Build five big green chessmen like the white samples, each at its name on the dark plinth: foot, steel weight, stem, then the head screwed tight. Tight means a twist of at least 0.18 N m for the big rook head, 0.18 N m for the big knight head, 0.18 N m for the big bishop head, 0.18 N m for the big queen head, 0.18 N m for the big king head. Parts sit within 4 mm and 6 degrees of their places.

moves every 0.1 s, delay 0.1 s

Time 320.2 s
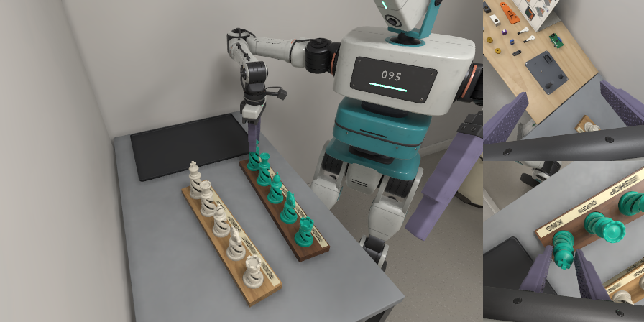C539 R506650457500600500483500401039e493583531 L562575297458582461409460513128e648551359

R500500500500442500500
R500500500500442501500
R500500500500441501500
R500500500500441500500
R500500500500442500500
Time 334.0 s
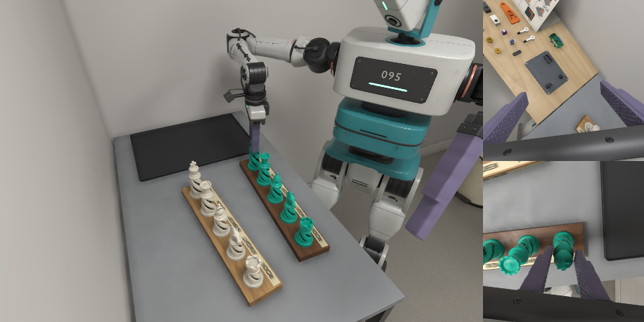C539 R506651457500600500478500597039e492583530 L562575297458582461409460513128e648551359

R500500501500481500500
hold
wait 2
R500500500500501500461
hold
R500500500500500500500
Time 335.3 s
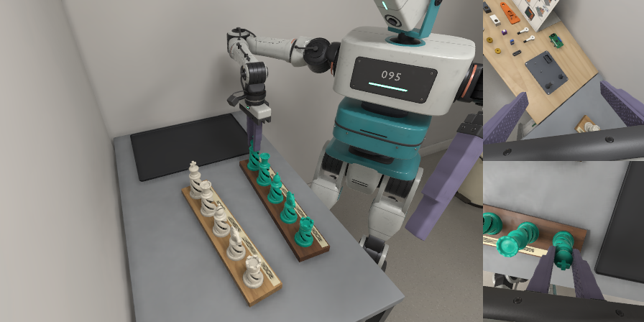C539 R506651457500600500455500589029e492583531 L562575297458582461409460513128e648551359

R501504499499515499500
R500503499499516499500
R501501499499516500500
R501500499500512500500
R501500499500506499500
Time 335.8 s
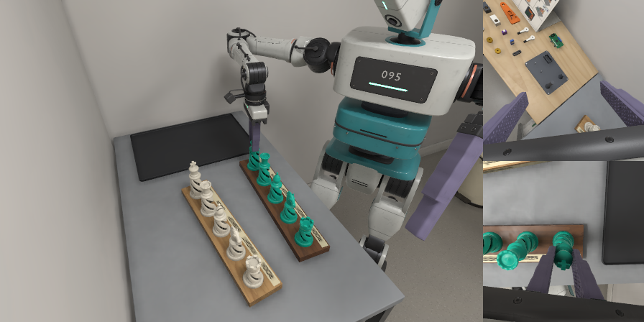C539 R506651457499600500480500598029e492583531 L562575297458582461409460513128e648551359

R501500499499502499500
hold
hold
R500504500
R500508500
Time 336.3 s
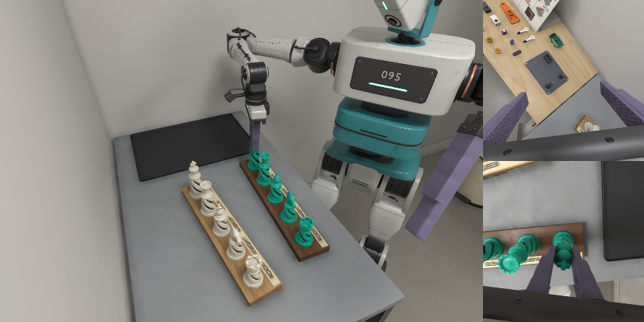C539 R506651457500600500486500599029e492583531 L562575297458582461409460513128e648551359

R500511500500503500500
R500512500500508500500
R500513500500519499500
R500513500500529499500
R501513500500534500500
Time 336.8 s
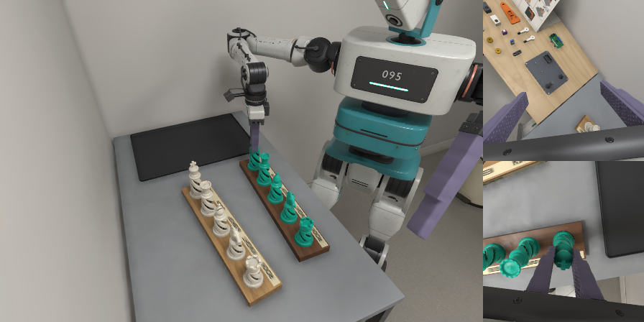C539 R506651457500600500499500600029e492583530 L562575297458582461409460513128e648551359

R500513500500536499500
R500512500500534499500
R500512500500530499500
R500512499500524499500
R500512499500516499500
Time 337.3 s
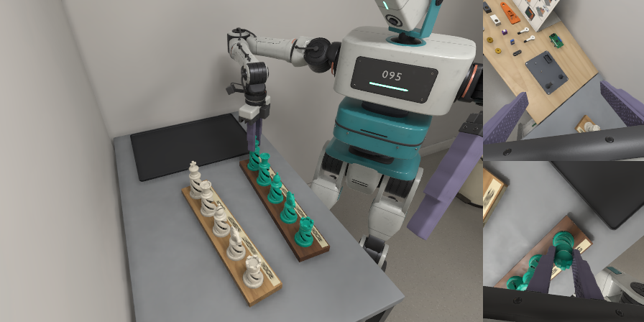C539 R506651457500600500555500584029e492583530 L562575297458582461409460513128e648551359

R500509499499509500500
R500505500
R500503499
R500501499
hold
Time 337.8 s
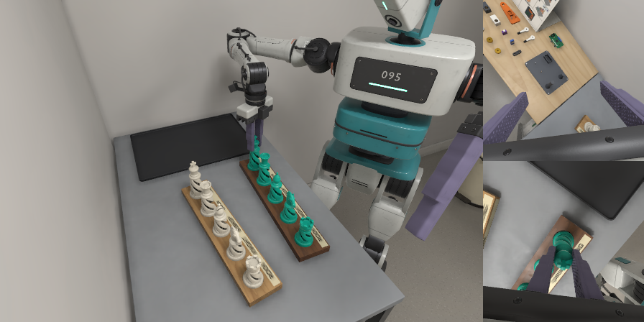C539 R507651457500600500566500575029e492583531 L562575297458582461409460513128e648551359

hold
R500501499500500499516
hold
hold
hold
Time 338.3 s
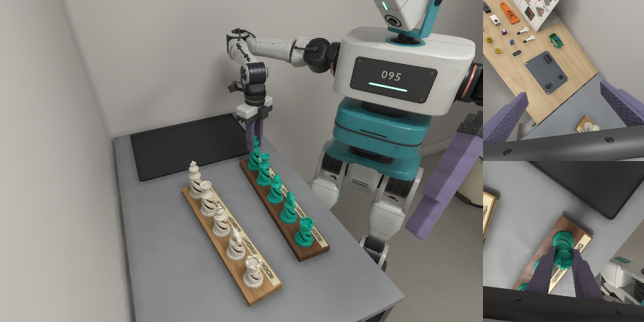C539 R506651457500600501567499575029e492583530 L562575297458582461409460513128e648551359

hold
hold
R499490500
R499472499
R499461493500498501500
R499460486500493500500
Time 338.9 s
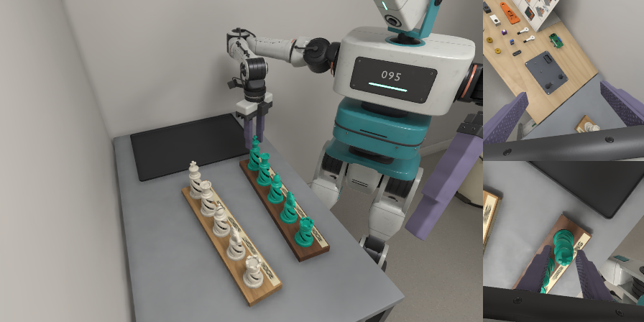C539 R506648457500600500567499575045e492583530 L562575297458582461409460513128e648551359

R500464482500489500500e485523461
R503470481500487500500e486515460
R505474482501487500500e488502462
R511473486501485500500e490488471
R520470490500483500500e493475477 Le500501500
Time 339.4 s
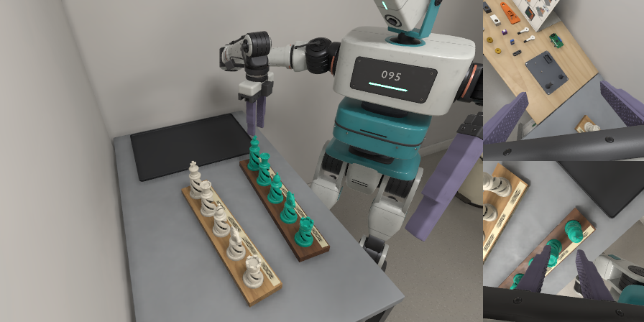C539 R508626448500600500551500586045e485591512 L562575297458582461409460513128e648551359

R522482494500486500500e496478486 Le501501500
R518500497500491500500e498489496
R510508499500495500500e499497501
Re499499502
R501501500
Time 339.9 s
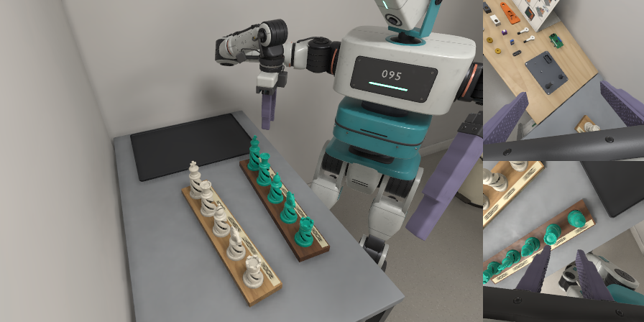C539 R517620445499600500531500595045e484583505 L562575297458582461409460513128e649551359

hold
hold
hold
hold
hold
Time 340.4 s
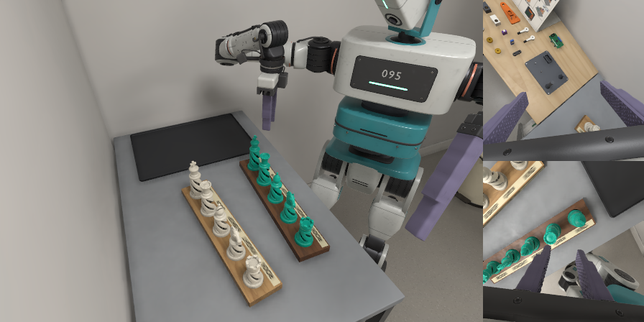C539 R517620445500600500531500595045e484582505 L562575297458582461409460513128e649551358

hold
hold
hold
hold
hold
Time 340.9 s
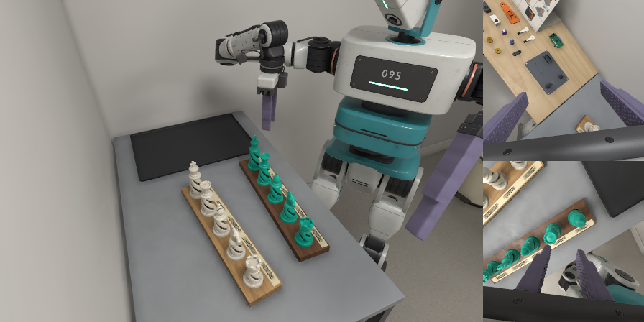C539 R517620445500600500531500595045e484582505 L562575297458582461409460513128e649551358

done
